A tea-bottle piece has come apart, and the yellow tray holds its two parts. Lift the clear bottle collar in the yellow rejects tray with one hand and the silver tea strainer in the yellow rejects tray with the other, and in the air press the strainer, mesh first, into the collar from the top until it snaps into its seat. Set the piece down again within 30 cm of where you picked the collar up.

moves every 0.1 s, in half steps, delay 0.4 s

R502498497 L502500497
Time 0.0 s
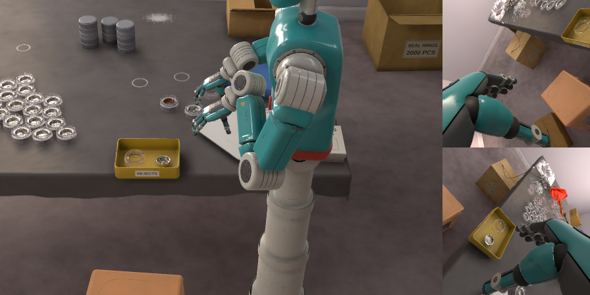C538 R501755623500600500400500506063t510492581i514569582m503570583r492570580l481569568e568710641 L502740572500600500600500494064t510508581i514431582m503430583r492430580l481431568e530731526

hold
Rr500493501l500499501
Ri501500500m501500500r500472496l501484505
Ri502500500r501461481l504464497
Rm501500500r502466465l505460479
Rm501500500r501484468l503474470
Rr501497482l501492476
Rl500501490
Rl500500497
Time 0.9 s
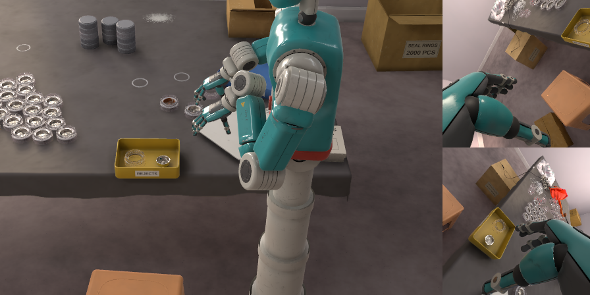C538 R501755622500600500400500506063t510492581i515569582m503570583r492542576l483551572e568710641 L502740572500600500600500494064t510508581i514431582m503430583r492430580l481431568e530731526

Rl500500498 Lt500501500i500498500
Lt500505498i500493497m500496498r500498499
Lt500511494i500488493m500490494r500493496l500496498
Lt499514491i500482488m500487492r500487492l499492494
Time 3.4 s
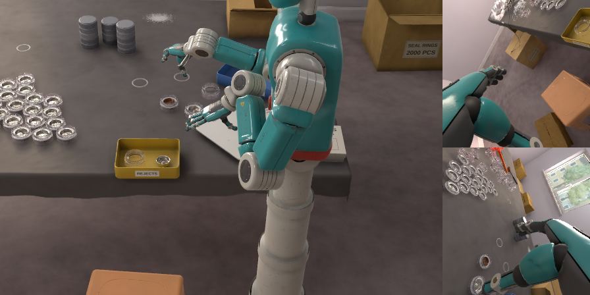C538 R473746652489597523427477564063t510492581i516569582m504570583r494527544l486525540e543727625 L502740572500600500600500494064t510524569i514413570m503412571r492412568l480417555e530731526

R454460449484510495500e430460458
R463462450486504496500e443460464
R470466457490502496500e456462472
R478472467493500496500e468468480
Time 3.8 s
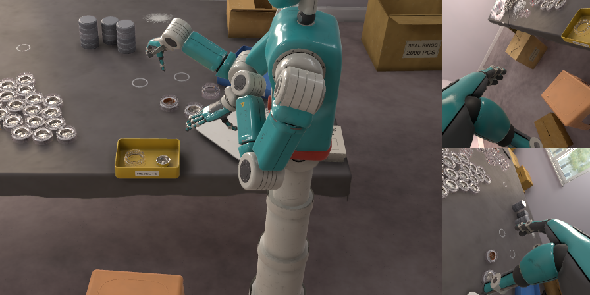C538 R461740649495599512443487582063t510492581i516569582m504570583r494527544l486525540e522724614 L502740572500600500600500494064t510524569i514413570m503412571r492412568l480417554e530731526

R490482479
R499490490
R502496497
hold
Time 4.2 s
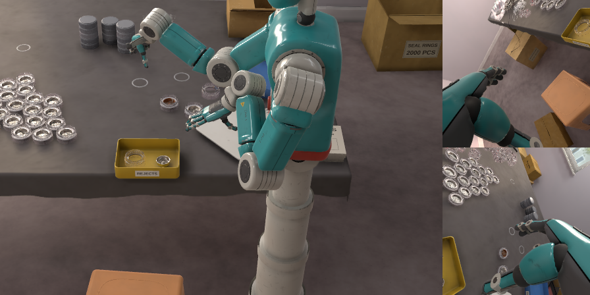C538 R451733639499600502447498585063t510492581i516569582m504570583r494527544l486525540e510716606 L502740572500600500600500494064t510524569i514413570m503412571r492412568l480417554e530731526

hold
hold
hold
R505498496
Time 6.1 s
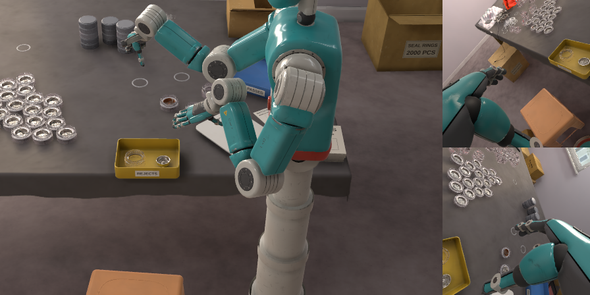C538 R450730636500600500447500585063t510492581i516569582m504570583r494527544l486525540e508714604 L494738575510595530599494486064t510524569i514413570m503412571r492412568l480417554e529731521

L470492507535506489500
L470492507535508489500
L467494507534508491500
L469494509534506491500
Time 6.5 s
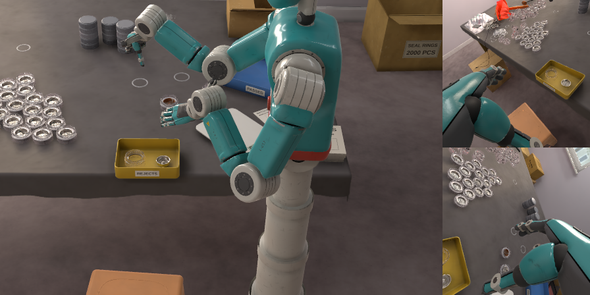C538 R450730636500600500447500585063t510492581i516569582m504570583r494527544l486525540e508714604 L487736577520583552597490479064t510524569i514413570m503412571r492412568l480417554e527730517

L470492510535506489500
L471492508535508489500
L470494507534508491500e472488506
L469494509534508491500e468484506
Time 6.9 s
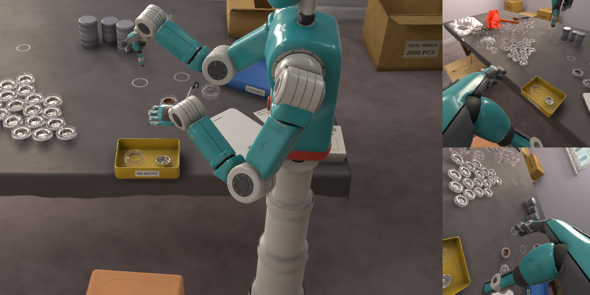C538 R450730636500600500447500585063t510492581i516569582m504570583r494527544l486525540e508714604 L479734580529565570595489471064t510524569i514413570m503412571r492412568l480417554e525729516

L469494509534508488500e466484512
L470492510535506489500e467484519
L470492510535506489500
L470494510532506490500
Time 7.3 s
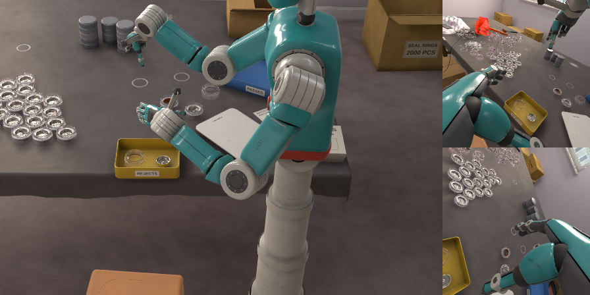C538 R450730636500600500447500585063t510492581i516569582m504570583r494527544l486525540e508714604 L472733582538542582592490463064t510524569i514413570m503412571r492412568l480417554e521727517

L473494509531506491500
L481494507526504493500
L490494505518504495500
hold
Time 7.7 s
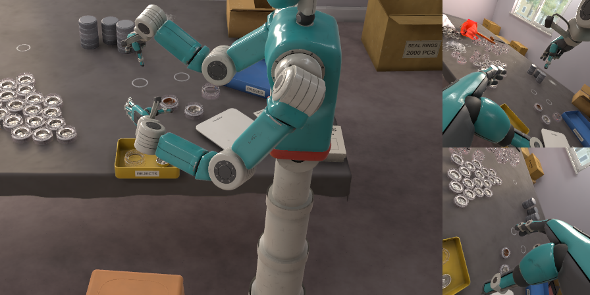C538 R450730636500600500447500585063t510492581i516569582m504570583r494527544l486525540e508714604 L465731584544517588590493456064t510524569i514413570m503412571r492412568l480417554e515724521

hold
hold
hold
hold
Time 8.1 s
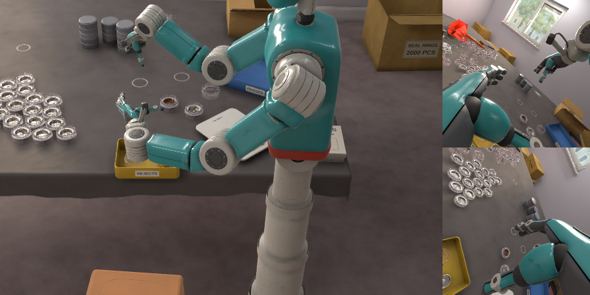C538 R450730636500600500447500585063t510492581i516569582m504570583r494527544l486525540e508714604 L461730586548500588588496452064t510524569i514413570m503412571r492412568l480417554e509720528

L507496497
L508496495
L508496495
hold
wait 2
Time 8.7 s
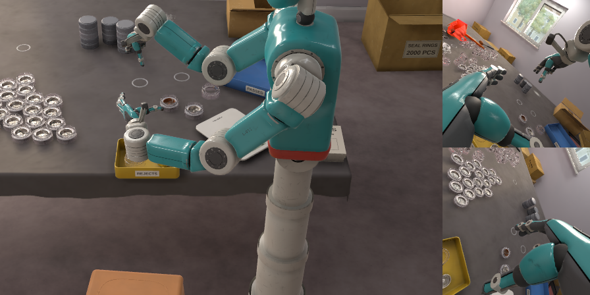C538 R450730636500600500447500585063t510492581i516569582m504570583r494527544l486525540e508714604 L461729586548500588588496452064t510524569i514413570m503412571r492412568l480417554e509720529

R504502498 L504500498
R504508498e496504500 L504506498e494504506
R504516498e496514500 L504516498e497516508
R504526498e496524500 L504526498e497528508
R503534499e496532500 L504534498e497534508
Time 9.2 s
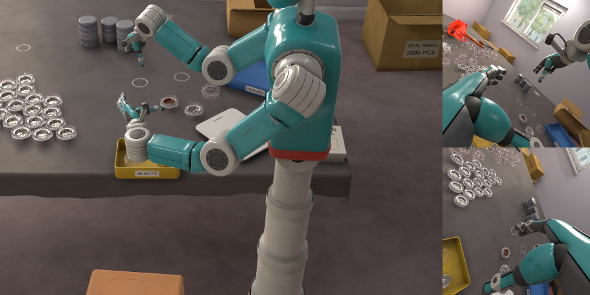C538 R450730636500600500447500585063t510492581i516569582m504570583r494527544l486525540e508714604 L461729586548500588588496452064t510524569i514413570m503412571r492412568l480417554e510721528

R503542499e496538500 L506542499e495538508
R504550498e498542499 L504550498e494536510
R504546498e497540501 L503544499e493536507
R504542498e496538500 L503540499e495538504
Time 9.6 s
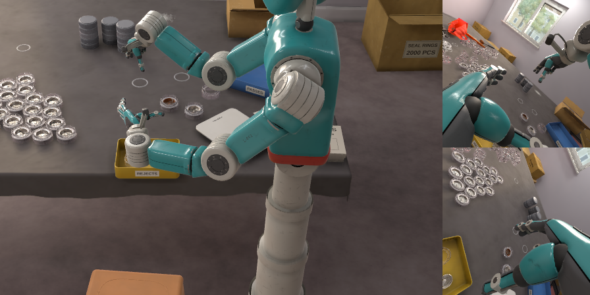C538 R450735636500600500447500585063t510492581i516569582m504570583r494527544l486525540e508718604 L461734586548500588588496452064t510524569i514413570m503412571r492412568l480417554e510725529

R504540498e494538501 L504540498e496540502
R504540498e494540501 L504540498e496540502
R503540499e494540501 L504540498e496542502
R503542499e494540501 L504540498e498542503
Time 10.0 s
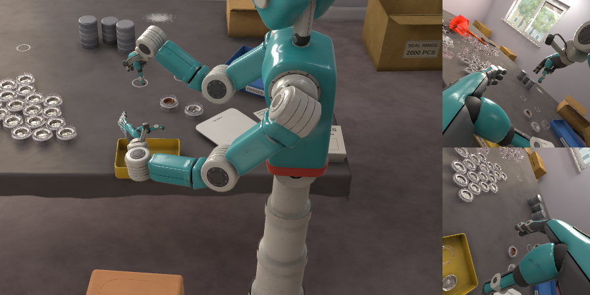C538 R450746636500600500447500585063t510492581i516569582m504570583r494527544l486525540e508727603 L461745586548500588588496452064t510524569i514413570m503412571r492412568l480417554e510733531

R504538498e494540501 L504538498e498542503
R504540498e496540500 L506538499e496542502
R504538498e496538500 L504538498e496540502
R504540498e496538500 L504540498e495540504
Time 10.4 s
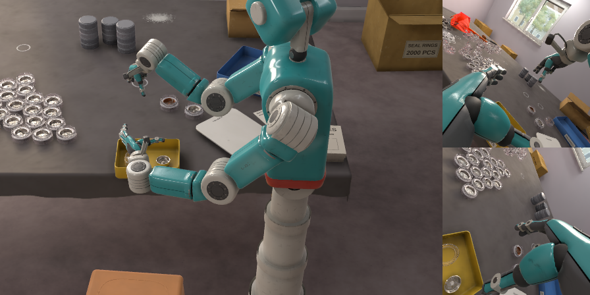C538 R450755636500600500447500585063t510492581i516569582m504570583r494527544l486525540e508737603 L461754586548500588588496452064t510524569i514413570m503412571r492412568l480417554e510743531

R502538497e494538501 L504538498e496540502
R503540499e494538501 L504538498e496540502
R503538499e494538501 L504536498e496540502
R504538498e494538498 L504536500e496540502
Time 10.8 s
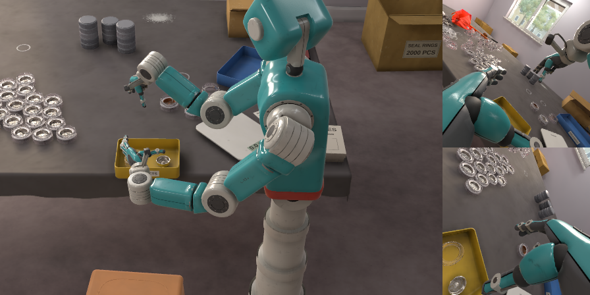C538 R450764636500600500447500585063t510492581i516569582m504570583r494527544l486525540e507747603 L461763586548500588588496452064t510524569i514413570m503412571r492412568l480417554e511753531

R504538498e494538498 L503538499501500498500e496540502
R503536499e494540501 L504538498e496542502
R503538499e494540501 L504538498e497542501
R504540498e496540500 L504540498e496542502
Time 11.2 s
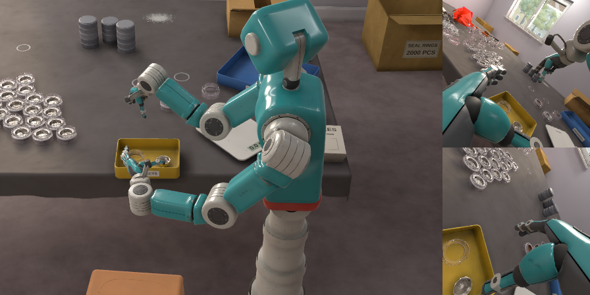C538 R450773636500600500447500585063t510492581i516569582m504570583r494527544l486525540e507756603 L461772586548500588588496452064t510524569i514413570m503412571r492412568l480417554e511763531

R504540498e496540500 L504540498e496540502
R503538499e494538501 L503536499e496540502
R503534499e493538500 L503534499e496540502
R501528498e491536499 L504528498e497542501
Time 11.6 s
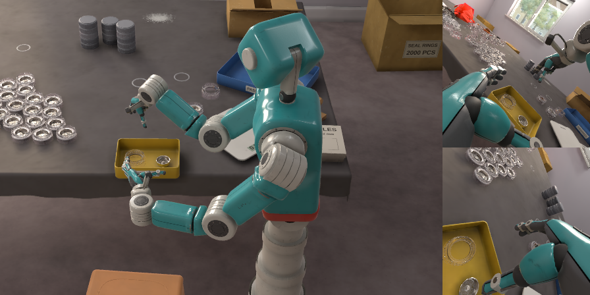C538 R450782636500600500447500585063t510492581i516569582m504570583r494527544l486525540e507765602 L461781586548500588588496452064t510524569i514413570m503412571r492412568l480417554e511772532

R502520497e491528499 L504520498e497536501
R504510498e493516500 Le496518502
hold
hold
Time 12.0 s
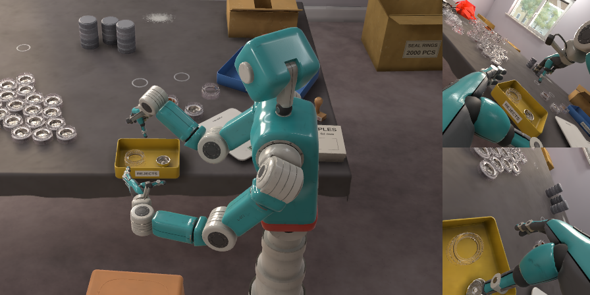C538 R450790636500600500447500585063t510492581i516569582m504570583r494527544l486525540e506775602 L461789586548500588588496452064t510524569i514413570m503412571r492412568l480417554e511782532

hold
hold
R498510499 L500502500501500503500
R493522500499500502500e501500510 L499502502
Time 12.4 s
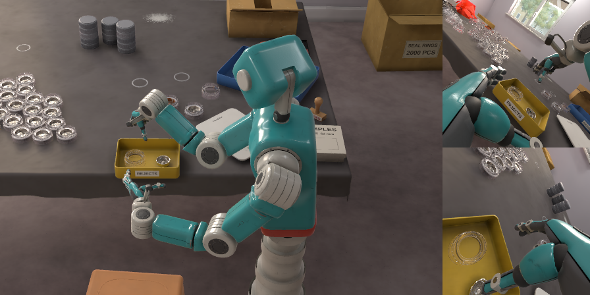C538 R450792636500600500447500585063t510492581i516569582m504570583r494527544l486525540e505779602 L461791586548500588588496452064t510524569i514413570m503412571r492412568l480417554e512787532

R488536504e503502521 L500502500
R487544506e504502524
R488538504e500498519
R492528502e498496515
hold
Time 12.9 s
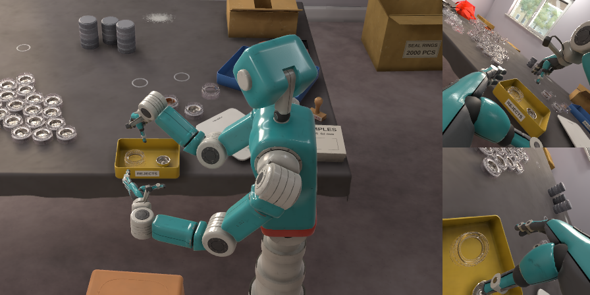C538 R449794636500600500447500585063t510492581i516569582m504570583r494527544l486525540e506779602 L461791586548500588588497452064t510524569i514413570m503412571r492412568l480417554e511787532

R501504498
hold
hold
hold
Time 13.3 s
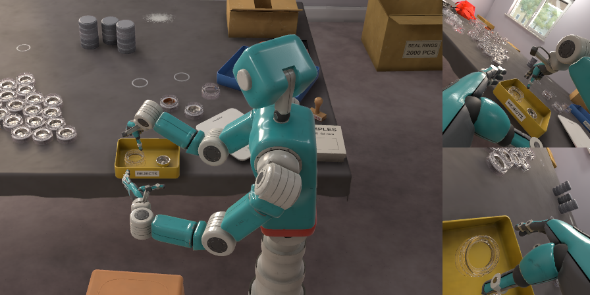C538 R446803637500600500447500585063t510492581i516569582m504570583r494527544l486525540e506780606 L461792586548500588588497452064t510524569i514413570m503412571r492412568l480417554e511787532

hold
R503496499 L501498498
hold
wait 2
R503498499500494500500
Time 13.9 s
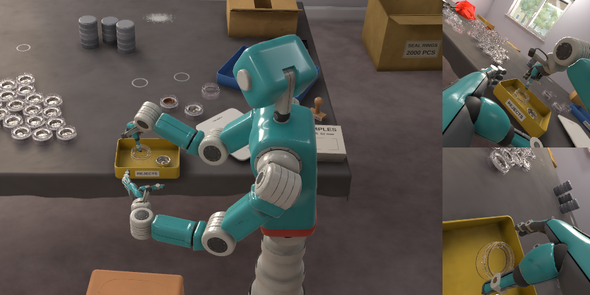C538 R446803637500600500447500585063t510492581i516569582m504570583r494527544l486525540e506780607 L461792586548500588588497452064t510524569i514413570m503412571r492412568l480417554e511787532

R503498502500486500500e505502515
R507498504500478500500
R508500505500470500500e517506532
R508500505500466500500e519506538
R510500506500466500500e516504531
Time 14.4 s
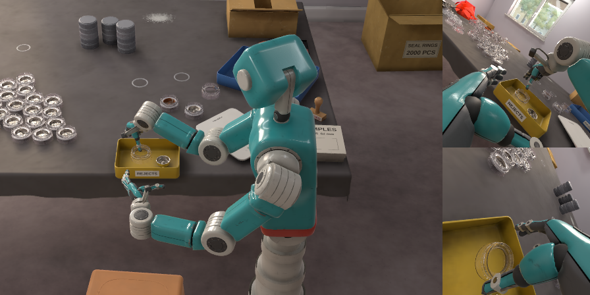C538 R446803637500600500446500584063t510492581i516569582m504570583r494527544l486525540e507780607 L460792586548500588588497452064t510524569i514413570m503412571r492412568l480417554e511786532

R508500505500466500500
R506500506500464500500
R507500507500464500500
R508500505500466500500
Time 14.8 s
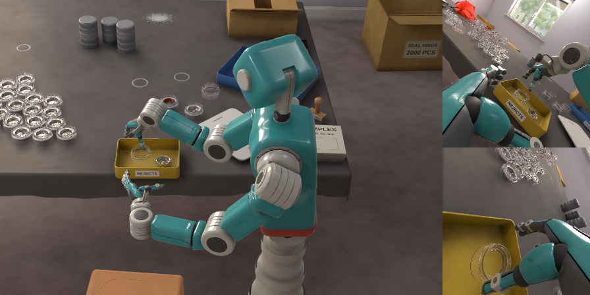C538 R447803639500600500430500571063t510492581i516569582m504570583r494527544l486525540e510782613 L461792586548500588588497452064t510524569i514413570m503412571r492412568l480417554e511786532

R508498505502466501500
R508500505502466501500
R508500505500466500500
R506500506500466500500
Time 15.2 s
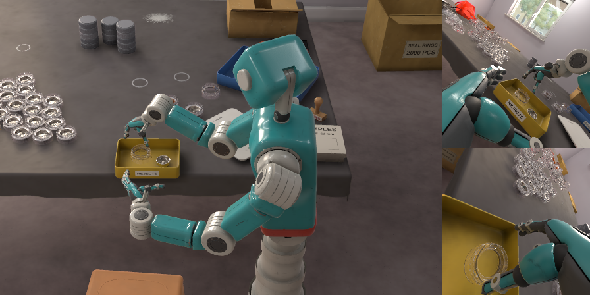C538 R448804641500600500413500550063t510492581i516569582m504570583r494527544l486525540e513782618 L460792586548500588588497452064t510524569i514413570m503412571r492412568l480417554e511786532

R506502506499466502500
R507510504499468502500
R507534504500478500500
R504556500
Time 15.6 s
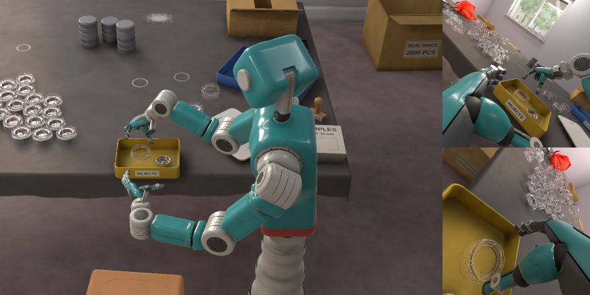C538 R449804642500600500404500526063t510492581i516569582m504570583r494527544l486525540e516782622 L461792586548500588588497452064t510524569i514413570m503412571r492412568l480417554e511786532

R504552498
R502534497
R502516497
hold
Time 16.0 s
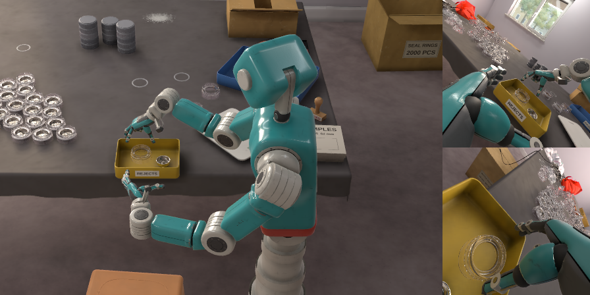C538 R450808644499600500400499504063t510492581i516569582m504570583r494527544l486525540e517781625 L461792586548500588588497452064t510524569i514413570m503412571r492412568l480417554e511786532

hold
R504496498
hold
hold
